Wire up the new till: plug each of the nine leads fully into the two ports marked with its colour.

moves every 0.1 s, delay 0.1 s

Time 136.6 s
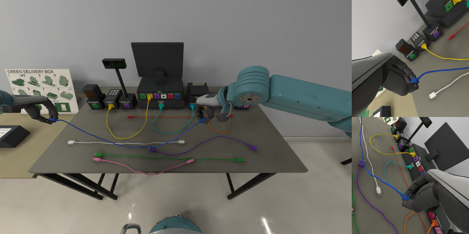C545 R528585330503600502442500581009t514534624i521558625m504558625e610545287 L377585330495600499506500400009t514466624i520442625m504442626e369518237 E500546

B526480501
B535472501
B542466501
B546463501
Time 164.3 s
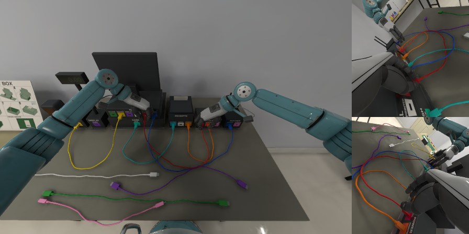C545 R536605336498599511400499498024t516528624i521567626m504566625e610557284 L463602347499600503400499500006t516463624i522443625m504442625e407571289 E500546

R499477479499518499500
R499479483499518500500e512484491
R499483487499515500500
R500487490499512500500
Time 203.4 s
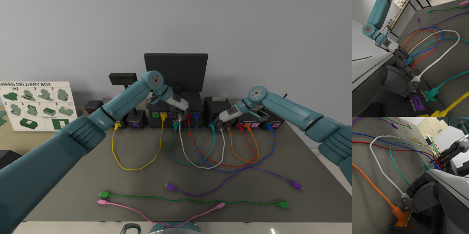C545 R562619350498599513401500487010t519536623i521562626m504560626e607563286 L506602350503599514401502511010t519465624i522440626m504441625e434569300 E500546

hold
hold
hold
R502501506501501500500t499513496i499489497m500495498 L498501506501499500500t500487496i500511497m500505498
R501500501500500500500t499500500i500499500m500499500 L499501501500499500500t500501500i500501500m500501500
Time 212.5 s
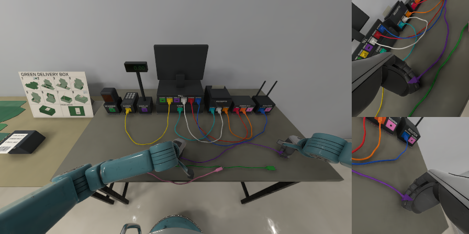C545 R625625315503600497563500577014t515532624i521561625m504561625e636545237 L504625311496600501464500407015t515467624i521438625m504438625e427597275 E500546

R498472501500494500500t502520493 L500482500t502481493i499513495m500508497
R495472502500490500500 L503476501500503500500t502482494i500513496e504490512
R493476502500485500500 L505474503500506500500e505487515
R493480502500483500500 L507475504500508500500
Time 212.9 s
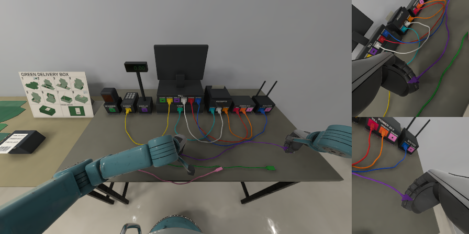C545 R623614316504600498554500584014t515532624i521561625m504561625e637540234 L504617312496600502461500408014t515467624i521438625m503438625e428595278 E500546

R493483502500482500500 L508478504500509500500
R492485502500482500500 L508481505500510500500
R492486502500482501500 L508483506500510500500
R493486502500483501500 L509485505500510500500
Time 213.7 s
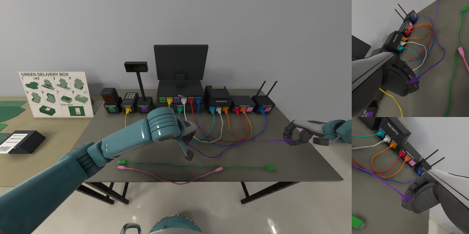C545 R617601317504600500505500600014t515532624i521561625m504561625e637533227 L511602316496600503437500422014t515467624i521438625m503439625e432586288 E500546

R493487502500483500500 L508486504500510500500
R494489502500486500500 L507488504500509500500
R495492501500489500500 L505491503500506500500
R497496501500494500500 L503495502500503500500
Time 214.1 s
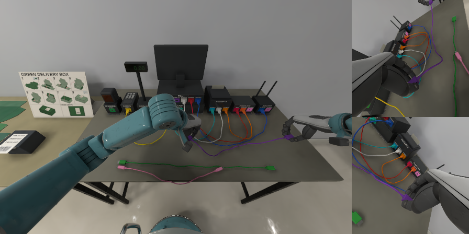C545 R614596318504600501482500598014t515532624i521561625m504561625e637532226 L514596317497600503427500432014t515467624i521438625m503439625e434582291 E500546

hold
L500500500
hold
B501500500
B509502500
B523506501
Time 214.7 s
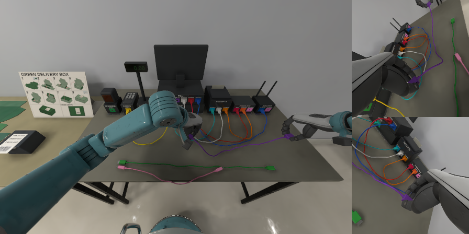C545 R614595318504600501479500598014t515532624i521561625m504561625e637532227 L515595318497600503426500433014t515467624i521438625m503439625e434581292 E500546

B538510501
B548513501
Lt501481493m501507497 B551514502
B546512502
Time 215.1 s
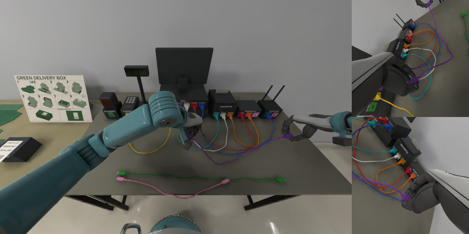C545 R614595318504600501479500598014t515532624i521561625m504561625e637532226 L515595318497600503426500433014t515467624i521438625m503439625e434581291 E500546

B535509501
B520505500
R501499497
hold
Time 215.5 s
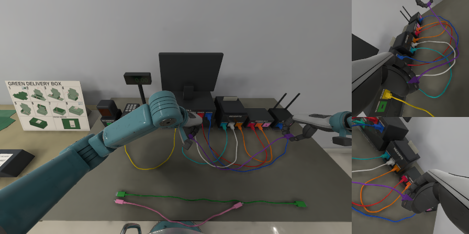C545 R614595318504600500479501598014t515532624i521561625m504561625e637532226 L515595317497600503426500433014t515467624i521438625m504438625e435581290 E500546

hold
hold
hold
hold
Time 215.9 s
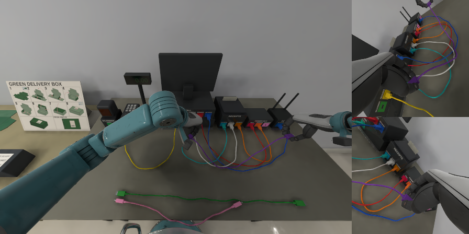C545 R614595318504600501479500598014t515532624i521561625m504561625e637532226 L515595318497600503426500433014t515467624i521438625m504438625e434581291 E500546

hold
R487500502500496500500 L493502502500503500500
R473499504500490500500 L485504505500506500500
R460498506500486500500 L477506507500508500500
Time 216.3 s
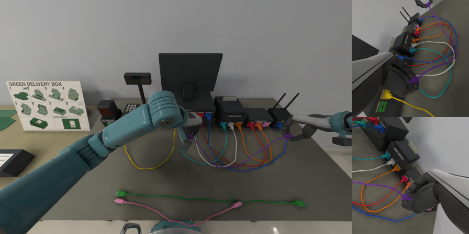C545 R612595318504600501477500597014t515532624i521561625m504561625e636533227 L514595318497600503425500434014t515467624i521438625m504438625e433581291 E500546

R453498507500483500500t501520493 L473507507500510500500
R450499508500482500500 L471508508500511500500
R449499508500482500500 L470508509500510500500
R449498508500482500500 L471508509499510500500
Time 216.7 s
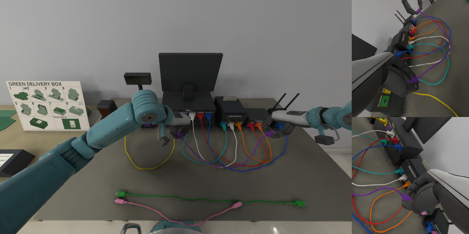C545 R593595321504600502455500589014t515532624i521561625m504561625e637540236 L503598321498600504416500445014t515467624i521438625m504438625e421582288 E500546

R449498507500482501500 L471508508500511500500
R450498508500482501500 L471508508500511500500
R450499507500482500500 L471508508500511500500
R449499508500482500500e481517541 L471508509500511500500
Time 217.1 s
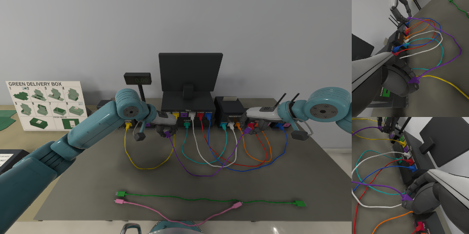C545 R571594324503600503433500574014t515532624i521561625m504561625e633550251 L491602324498600504409500459014t515467624i521438625m504438625e410581284 E500546

R449499508500482500500 L471508509500510500500
R449498508500481501500 L471509509500510500500
R450498507500482501500 L472510510500511500500
R451499508500482500500 L473511511499511500500
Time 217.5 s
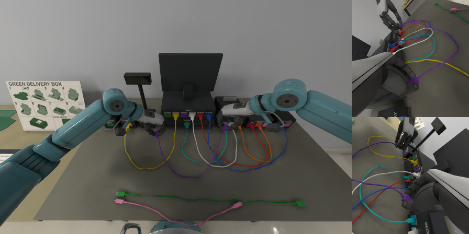C545 R549593328502600503415500553014t515532624i521561625m504561625e623557269 L478605328499600504404500474014t515467624i521438625m504438625e402579280 E500546

R451501509500482500500 L474512512500510500500
R453504511501482500500 L477515514500510501500
R456506513501482500500 L480518515500509501500
R460510517500482501500 L484519517500508500500
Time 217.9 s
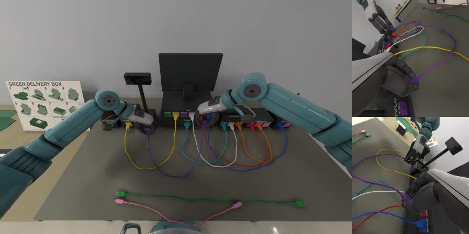C545 R529594332501600504404500529014t515532624i521561625m504561625e608562284 L467611333500600504401500489014t515467624i521438625m504438625e399578279 E500546

R464514520500483501500 L486518519500507500500
R472514522501486500500 L492514520500505501500
R481512522501490500500 L497510518
R491509519 L499506513501501500500
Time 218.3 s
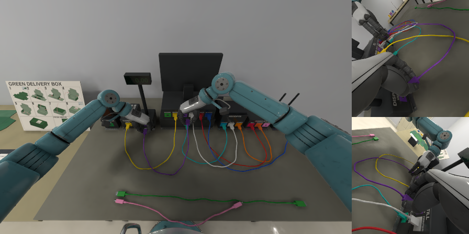C545 R513599340500600504400500504014t515532624i521561625m504561625e591564294 L462618341500600503400500499014t515467624i521438625m504438625e403578282 E500546

R498506515 L499503509
R501503509 L500501505
R500501503500500500500
R500500501
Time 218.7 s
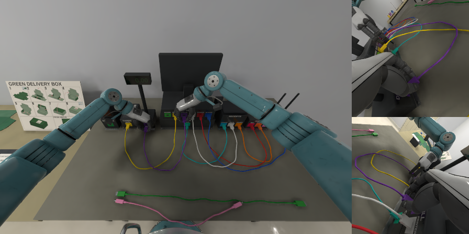C545 R511602346500600504400500500014t515532624i521561625m504561625e584564297 L461620345500600504400500500014t515467624i521438625m504438625e406577284 E500546

hold
hold
hold
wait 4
R501500501500500501500 L499500502500502499500
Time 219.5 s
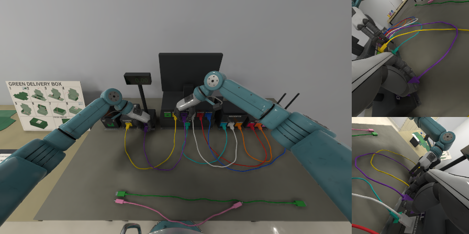C545 R511602346500600504400500500014t515532624i521561625m504561625e584564297 L461620345500600504400500500014t515467624i521438625m504438625e406577284 E500546

R501500503500499502500 L499500504500503498500
R501500504 L500499505
R500500504 L500500505500501500500
R500499504 L500500505
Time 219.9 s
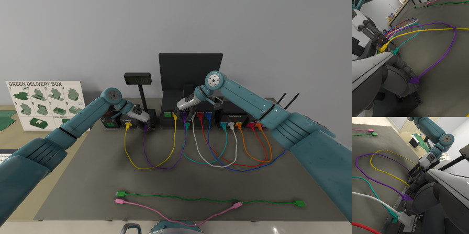C545 R511602347498600504400498499014t515532624i521561625m504561625e584564297 L461620347502600504400502503014t515467624i521438625m504438625e407577285 E500546

R500500504 L500500504
hold
hold
hold
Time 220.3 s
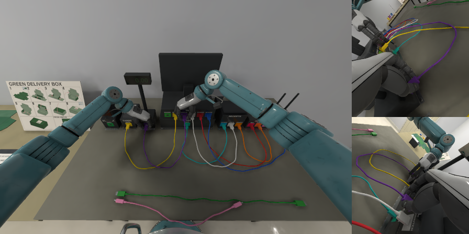C545 R511602349498600504400498499014t515532624i521561625m504561625e583564298 L461620348502600504400501503014t515467624i521438625m504438625e408576286 E500546

R501500504502498501500t502526489i499482493m501490495 L499500504501502500500t502475490i499517493m500510496
R502500507503497501500t502528488 L499500507502504499500t503473489i499518493
R502501508505497501500i499481492 L499500509504504499500
R503501510506498501500m500489495 L498500510506502500500
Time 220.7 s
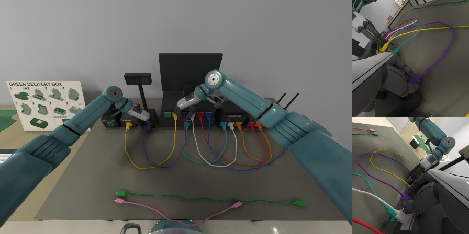C545 R511602350497600506400497496013t516533624i520561625m505561625e582564298 L461620349503600505400502507013t517467624i522438625m504439625e409576287 E500546

R504501511506499500500 L497500511506501500500
R504501512505500500500 L497501511505500500500t499474489i498520492
R504501512504501500500t499526489i500478491 L497501512504499500500
R505502513504501500500t501526489i500479492m500490496 L496501512504499500500t500474489i498520493
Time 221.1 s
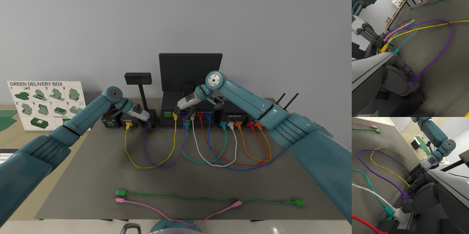C545 R511602351495599512400496493013t518534623i519562626m505561625e583565298 L461620351503599511401502510013t519465624i521437625m504438625e409576288 E500546

R505502514 L496501513
L496501512
R506501513
L497501511502498501500
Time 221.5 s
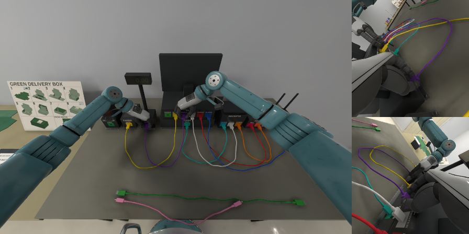C545 R511602352495599514400496492012t520536623i519564626m504562626e583565298 L461620352504599512401502511012t520464623i520435626m504438626e409577288 E500546

hold
hold
R506502512t499526488i501476490m500488494 L496501512t499474488i500522491
R507502513 Li500523491
R508502513i499475490 L495501512
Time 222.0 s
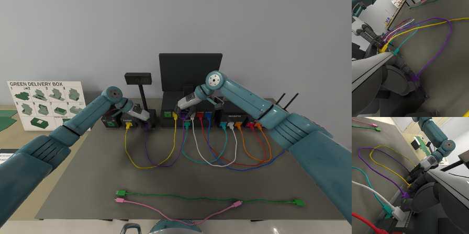C545 R511602352495599514400496492012t520536623i521564626m504562626e583565299 L461620352503599513401502511012t520464623i521435626m504437626e409576288 E500546

R507501512 L495501512m500512495
L495501512
hold
hold
R504501506501501499500t499514495i496488496m500493497 L498501506501499500500t500486495i498512497m500506498
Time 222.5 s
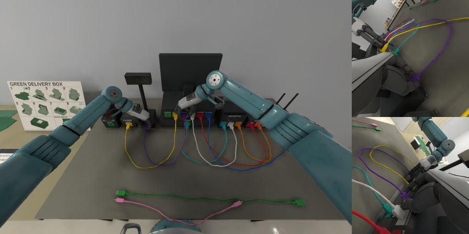C545 R512602353495599514400496492013t520536623i526564626m505563626e583565299 L460620352504599512401502511013t519464623i523436626m505437626e409576288 E500546

R501500501500500500500t500501500i500499500m500499500e505497500 L499500501500500500500t499500500i500501500m500501500
R500500500500500500500t500499500i501501500m500501500 L500500500t500501500i500499500m500499500
Rt500499500i501501500m500502500 Lt500501500i500499500m500498500
Rt500499500i501502500m500502500 Lt500501500i500498500m500497500
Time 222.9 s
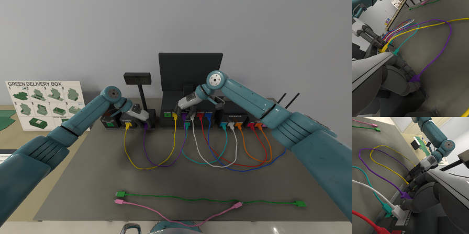C545 R512601351495599514400496492016t520534624i526565626m505564626e584564297 L460620350504599512401502511016t519466624i523434626m505436626e408576286 E500546

R501499500t500498500i500502500m500503500 L500499500t500502500i500497500m500497500
R501493497t498494500i499504499m499505499 L500493497t500504500i500496500m500495500
R500487493500501500500t496494500i497502499 L500486493500499500500t500503500i500498500m500495500
R499485487500505500500i496500499m499501499 L500482487500495500500t499503500i500501500m500498500
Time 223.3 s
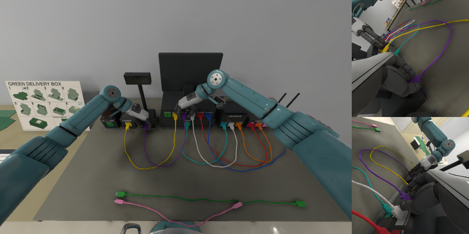C545 R512599350495599514400496492024t519530624i525569626m505568626e585563297 L460617349504599513401502511023t519469624i523430626m505431626e407576286 E500546

R499487482499510500500t497498501m500499500 L500481482499490500500t498503500i499502499m499501499
R500492479499514500500 L500481479499485499500t497503500m499502499
R501496478499517501500i499499500m500499500 L500484478499483499500
R504499478498518501500 L501487480499482499500t498502501i499501500m500501500e479498483
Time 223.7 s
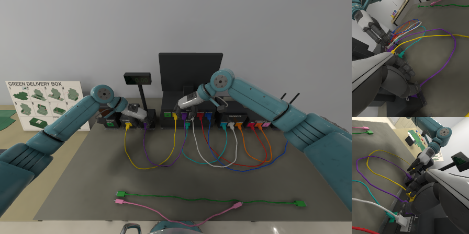C545 R512595343498599514400496509027t516527625i522568625m504568625e591562295 L460610342502599512400503494025t517472624i522432625m504431625e400576280 E500546

R508500480498518501500 L502489483498481499500
R516500483498519501500 L503491486498481499500
R524500485498519501500 L503492489499481499500
R533501487498519501500 L504493490499481499500
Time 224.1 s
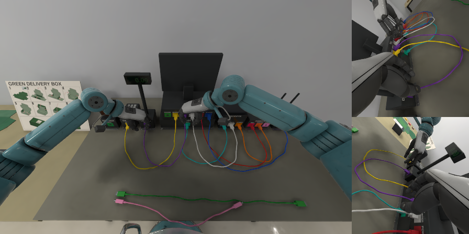C545 R517595335500599513407495535026t516527625i521568625m504568625e600564289 L461605335499599511406503467026t516474625i521433625m504432625e392576274 E500546

R540501489499518500500 L504494492499481499500
R545502491499518500500 L505495493498481499500
R548502492498518501500 L505496493498481499500
R549502492498518501500e532487466 L505496494499482500500
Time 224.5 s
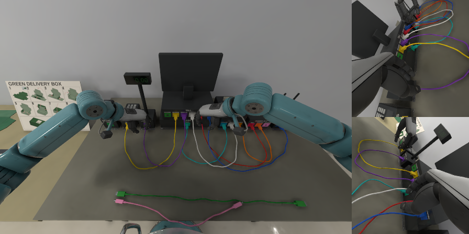C545 R535595330502599511420495559026t516527625i521567625m504568625e613563279 L463603331498600509419503442026t516474625i521433625m504432625e391577271 E500546

R549502492498519500500 L506496494499482500500
R549502492498519500500 L506496495499481499500
R549502493499518500500 L505497495499481499500
R549501493499518500500 L505497495499481500500
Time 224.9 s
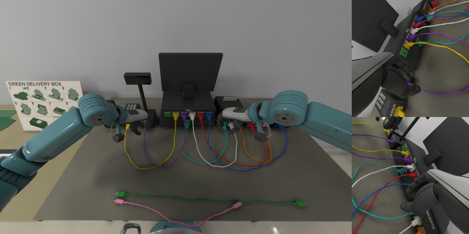C545 R556596327503600508439496579026t516527625i521567625m504568625e626558264 L465601329497600507438503422026t516474625i521433625m504432625e393579272 E500546

R548502492498518500500 L505497495498481500500
R549502492498519500500 L506496496499481499500
R549502492499519500500 L506497496499482500500
R549501492499518500500 L505497496499482500500
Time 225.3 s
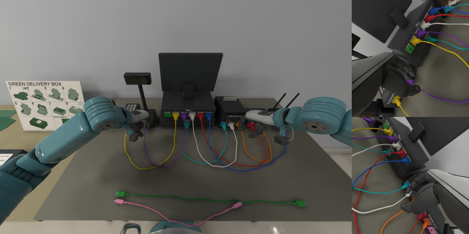C545 R577597323505600504463498593026t516527625i521567625m504568625e634549248 L467600327496600504462502408026t516474625i521433625m504432625e398582275 E500546

R550501492499518501500 L505497496499481500500
R551501492499518501500 L505497496499481500500
R551501492499518500500 L505497495499482500500
R543501493499515500500 L504497496499485500500
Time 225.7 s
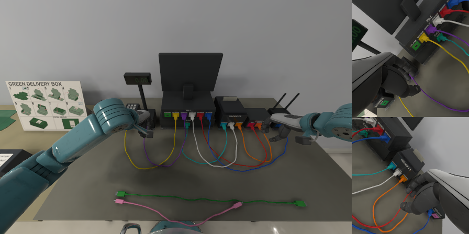C545 R598597320504600502489499599026t516527625i521567625m504568625e637539235 L469598325496600501489501401026t516474625i521433625m504432625e406584279 E500546

R532501495499511500500 L503498497499489500500
R517500497 L502499499499494500500
L501500500
L500500500500500500500
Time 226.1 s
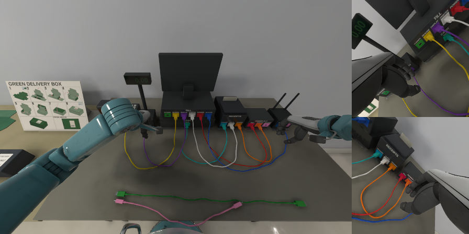C545 R610597318504600500502500600026t516527625i521567625m504568625e637533228 L471597324496600500503500400026t516474625i521433625m504432625e412586281 E500546

hold
hold
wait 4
R500500500500501500500 B496500500
B486500500
